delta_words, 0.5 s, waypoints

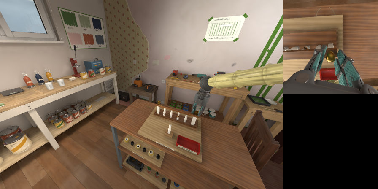R 420 455 573, -1 100 0, 66 1 -75, 35. Camera 1407, 0 47 88, 100 0 0

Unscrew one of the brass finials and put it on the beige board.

R away 1 tipnear 1 cw 55 close 18
